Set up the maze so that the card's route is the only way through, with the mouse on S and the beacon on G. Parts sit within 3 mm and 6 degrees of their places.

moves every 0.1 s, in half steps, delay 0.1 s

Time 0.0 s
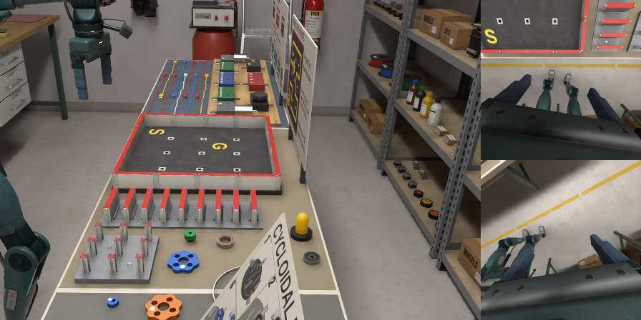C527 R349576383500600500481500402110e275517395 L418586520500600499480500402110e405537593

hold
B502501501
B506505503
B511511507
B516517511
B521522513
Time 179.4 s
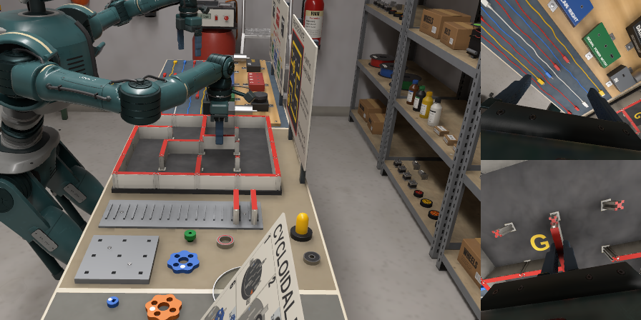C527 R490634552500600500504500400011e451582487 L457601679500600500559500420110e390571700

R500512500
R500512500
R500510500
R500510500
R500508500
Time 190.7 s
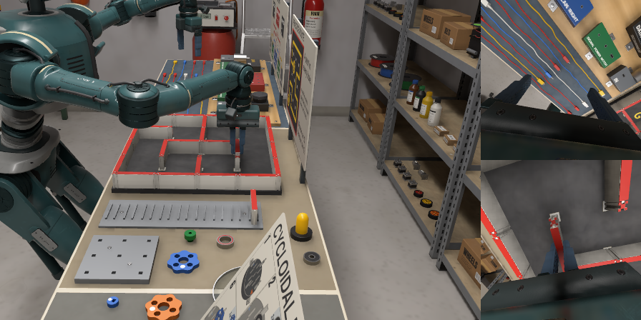C527 R503636539500600499400500496011e450583486 L457601679501600500559500420110e390571700

R500510500
R500510500
hold
hold
R500502500500500500518
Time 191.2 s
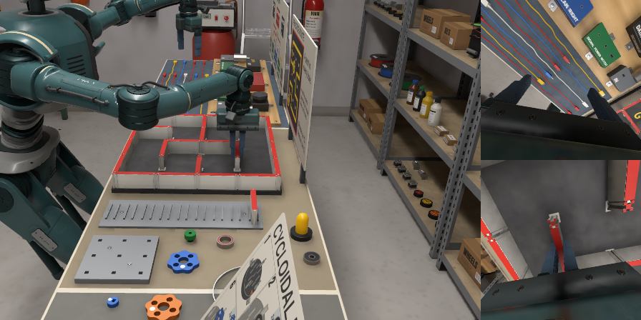C527 R503638539501600500400501496011e450584486 L457601679501600500559500420110e390571700

hold
hold
hold
hold
hold
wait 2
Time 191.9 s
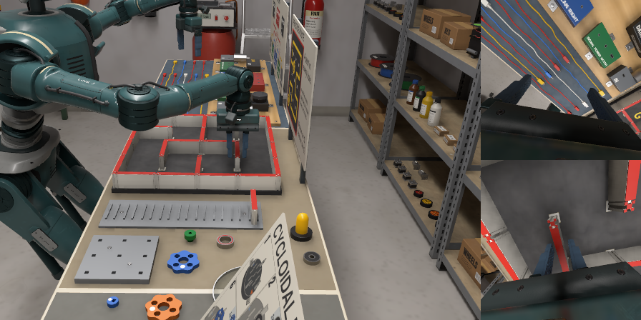C527 R503638539501600500400501496029e450584486 L457601679500600500559500420110e390571700

R500496500
R500482500
R500464500
R500454496
R502452489
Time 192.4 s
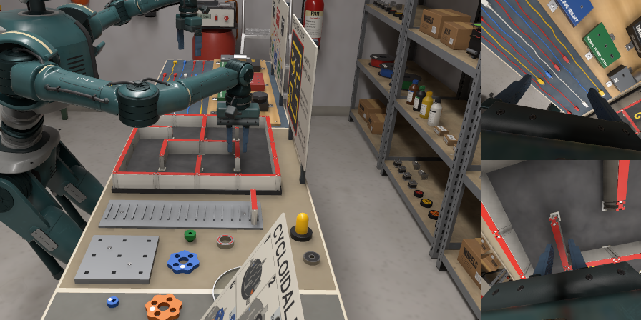C527 R503632539501600500400501496029e450581485 L457601679501600500559500420110e390571700

R507462461
R511478432
R515490413
R516496406
R515500403
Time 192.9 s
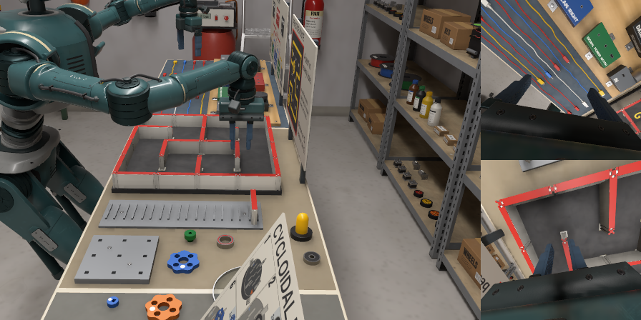C527 R506626521501600500400501496029e446578475 L457601679501600500559499420110e390571700

R515500403
R515500403
R518500404
R518500404
R515502403500502500500
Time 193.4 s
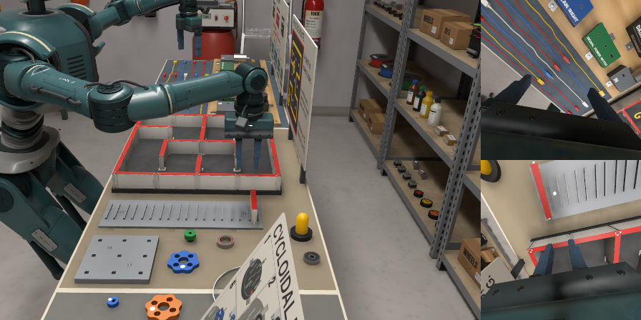C527 R511626494500600500400500496029e441578466 L457601679501600500559499420110e390571700

R513506410
R512510423
R510518447
R506524470
R502520489
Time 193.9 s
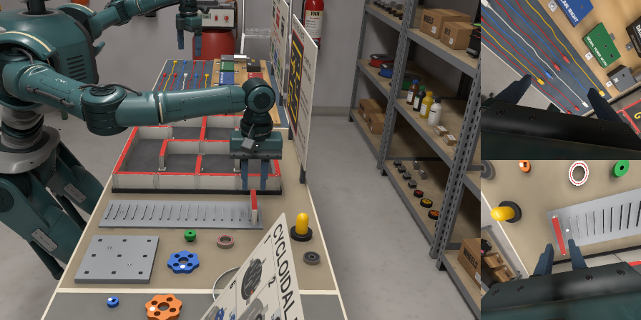C527 R513629476500600500400500497029e439578464 L457601679501600500559500420110e390571700

R500510496
R500506500
hold
hold
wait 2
R500510500
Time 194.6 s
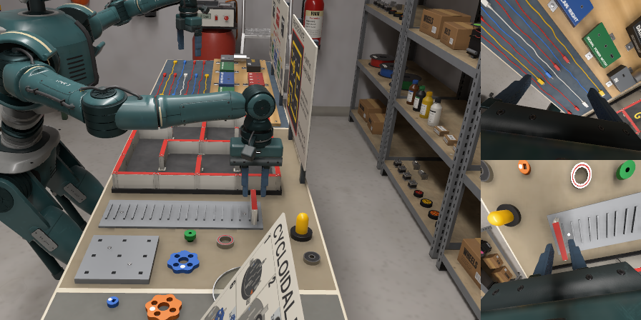C527 R513631476500600500400500497029e439579464 L457601679501600500559500420110e390571700

R500522500
R500530500
R500530500
R500526500
R501520502
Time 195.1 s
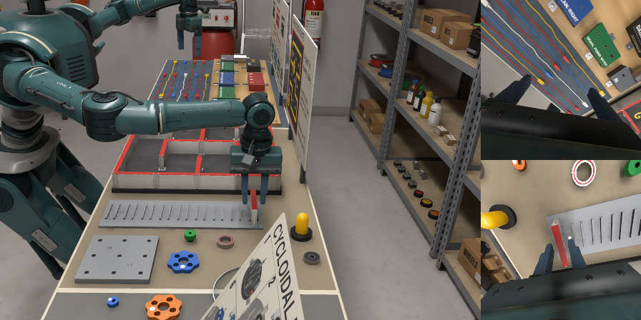C527 R513637476500600500400500497029e439582464 L457601679501600500559500420110e390571701

R501510502
hold
hold
R500500500500500500471
hold
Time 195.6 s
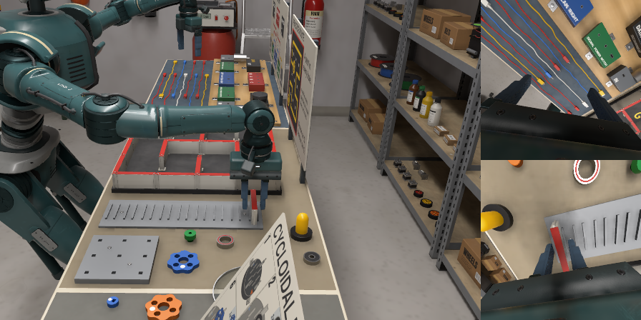C527 R513639476500600500400500497025e439583464 L457601679501600500559500420110e390571700

hold
hold
hold
hold
R500492500
R500478500
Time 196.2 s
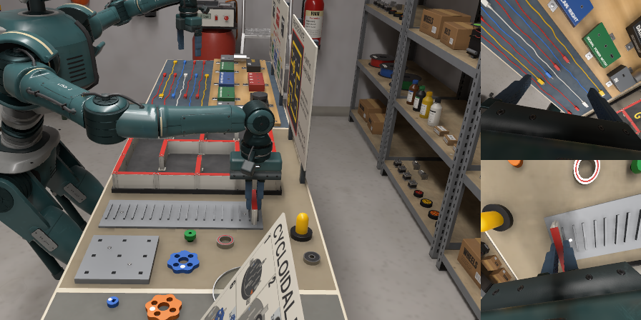C527 R513639476500600500400500497011e439582464 L457601679500600500559500420110e390571700

R500458500
R500436500
R498430511
R495442532498500501500
R493464560
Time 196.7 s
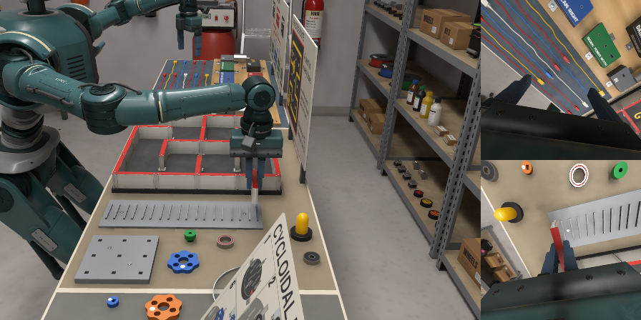C527 R513624479500600499400500497011e439576464 L457601679501600500559500420110e390571701

R490482587498500501500
R488494600496500501500
R486500606
R486500606497498499500
R487500603497498499500
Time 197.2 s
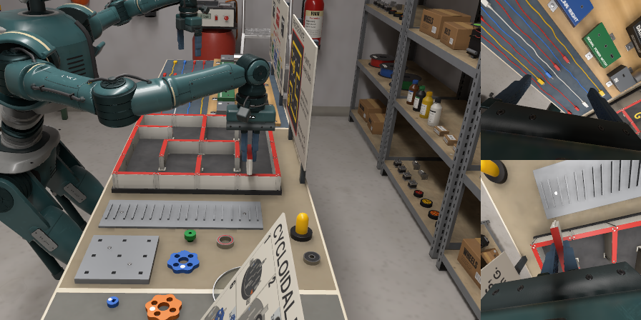C527 R510621506501600496400500497011e444576471 L457601679500600500559500420110e390571701

R488500605498500501500
R487500607498500501500
R487500607498500501500
R487500603497500499500
R486500606497500499500
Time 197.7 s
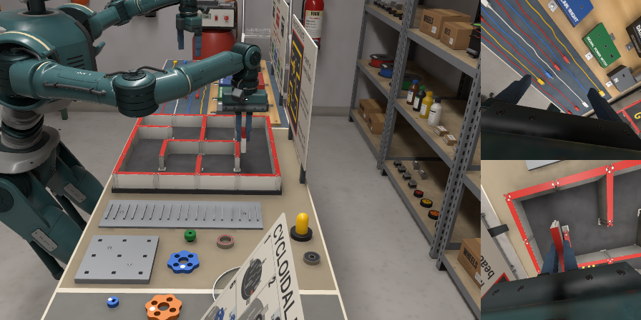C527 R506621535500600494400500497011e451576487 L457601679500600500559500420110e390571701

R487500607
R488502600498500501500
R489504592
R490506572497500499500
R494510551
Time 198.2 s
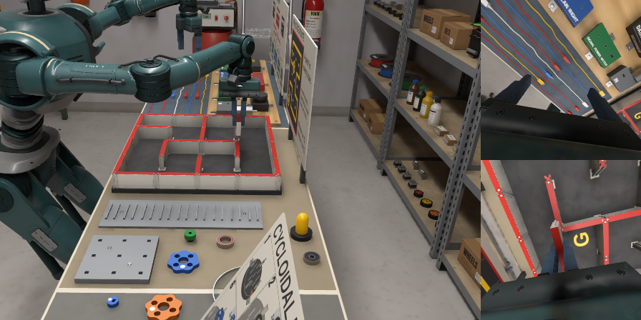C527 R503622561500600491400500497011e454575508 L457601679500600500559500420110e390571701

R498512529
R500512511
R501508502
hold
hold
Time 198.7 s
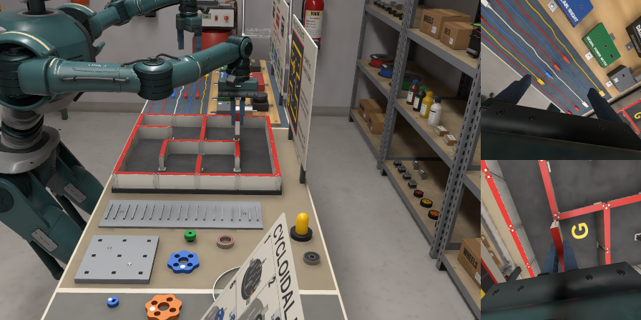C527 R503625565501600491400501497011e454576511 L457601679501600500559500420110e390571701

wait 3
R500502500
R500508500
R499512498
R499512498
R500510500
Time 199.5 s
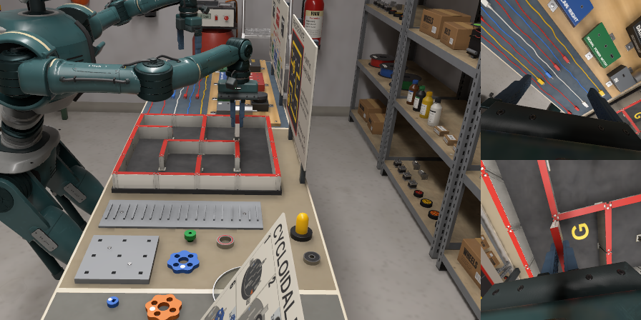C527 R502627565501600491400500497011e454577511 L457601679500600500559500420110e390571700

R500506504
R500504504504500500500
R501506502509500501500
R501508497511500500500
R499508498511500500500
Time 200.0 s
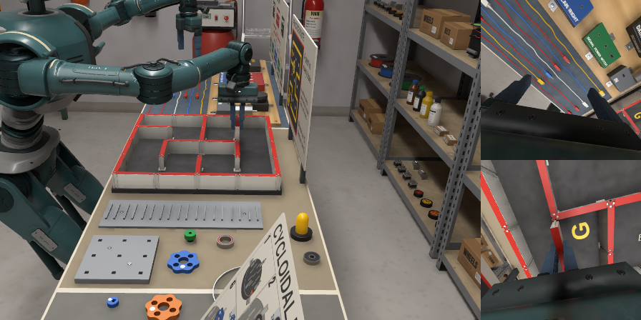C527 R502629565500600496400500497011e454579509 L457601679500600500559500420110e390571700

R499508498
R501510497
R500512500502500499500
R500512500
R499510498
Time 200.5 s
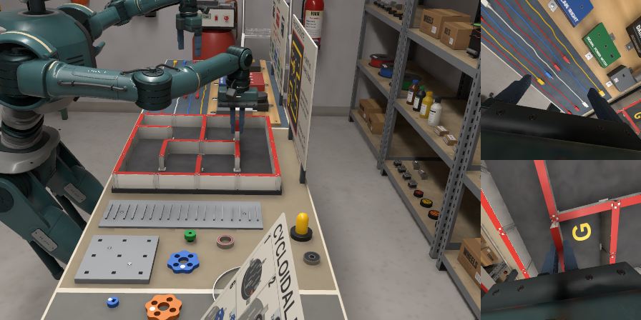C527 R502632565501600500400501497011e454581507 L457601679500600500559500420110e390571700

R499510498
R500510500
R500510500
R500510500
R500510500
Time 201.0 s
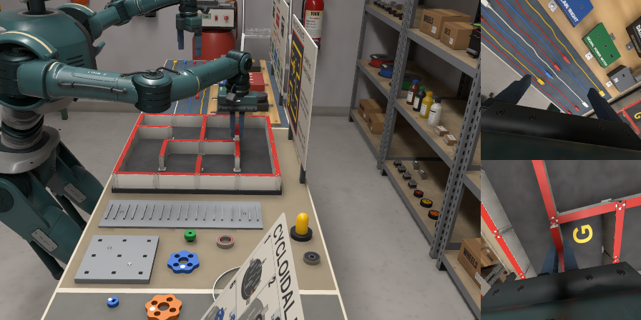C527 R502634565501600500400501497011e454582506 L457601679500600500559500420110e390571700

R500510500
R500512500
R500512500
R500510500
R500508500
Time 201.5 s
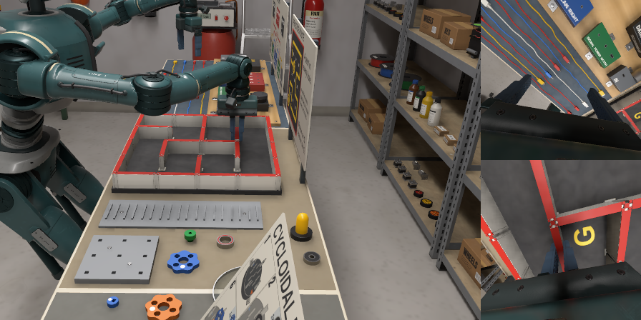C527 R502637565501600500400501497011e454584506 L457601679500600500559500420110e390571700

hold
hold
R500500500500500500518
hold
hold
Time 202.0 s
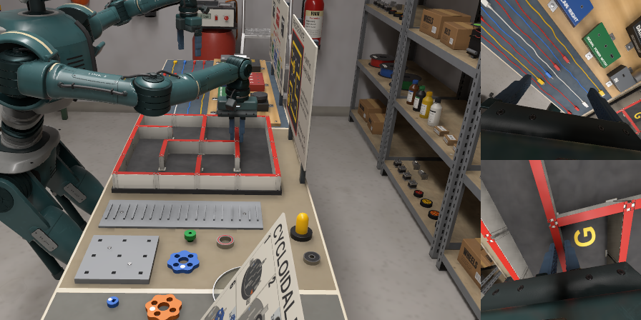C527 R502638564501600500400501497024e454584507 L457601679500600500559500420110e390571700

hold
R500498500
R500480500
R500460500
R497448491500502500500
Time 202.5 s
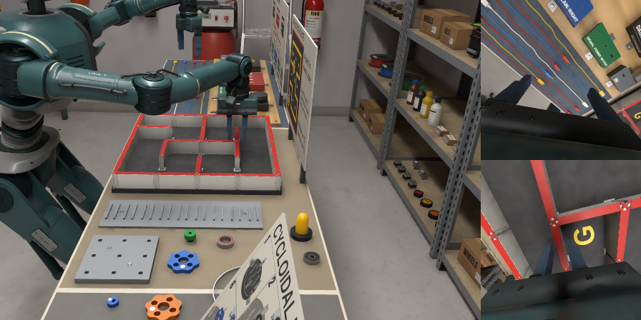C527 R502634565501600500400501497029e454582506 L457601679500600500559500420110e390571701

R493446475500504500511
R484464446500510500500
R474482418500514500500
R468494403501516502500
R467498399501516502500
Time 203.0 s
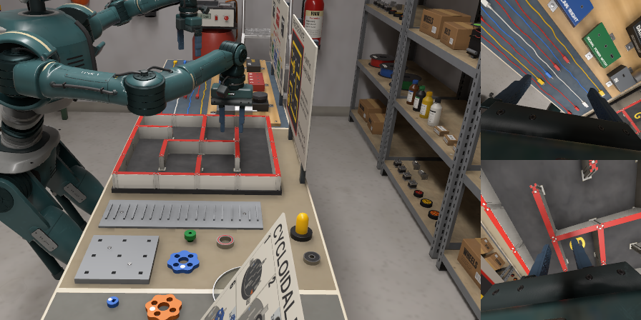C527 R497625548501600500400501507040e451579488 L457601679500600500559499420110e390571700

R467502399499516503500
R469502399499518503500
R469502399500518500500
R466500397500518500500
R467500399499516503500
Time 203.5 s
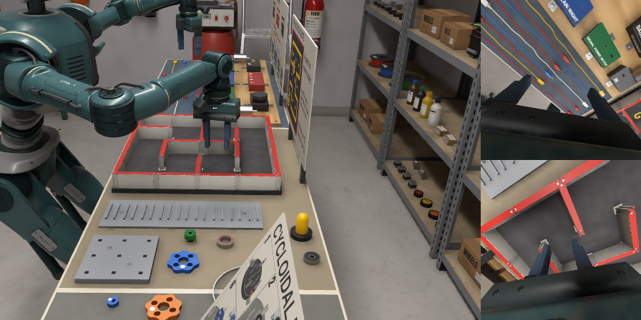C527 R488625520501600500403501523040e438580463 L457601679500600500559499420110e390571700

R469500399499516503500
R469500400500516500500
R467500399500518500500
R467500399500518500500
R469500399498516501500
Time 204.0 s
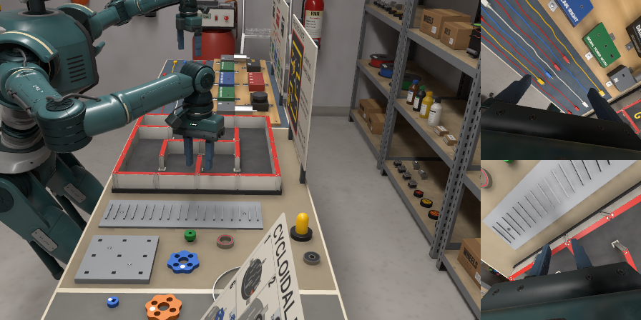C527 R479625492501600500408501539040e419580445 L457601679501600500559499420110e390571700

R469500400499516503500
R469500399501518502500
R466500397500518500500
R467500399500516500500
R470500402500516500500
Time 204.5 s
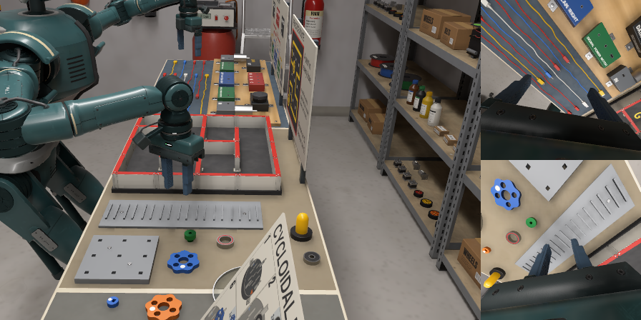C527 R470625464500600500415500553040e400578436 L457601679501600500559499420110e390571700

R469500400498516501500
R469500399498516501500
R469500399500518500500
R469500399500518500500
R467500399498518501500
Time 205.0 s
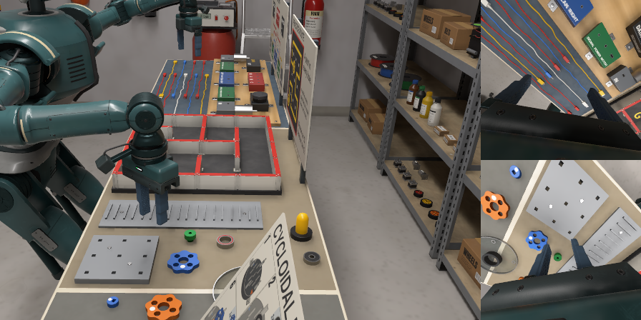C527 R462625436500600500425500566040e386575433 L457601679501600500559499420110e390571700

R467500399498516501500
R469500399500516500500
R469500399500518500500
R467500401497518499500
R467500401497516499500
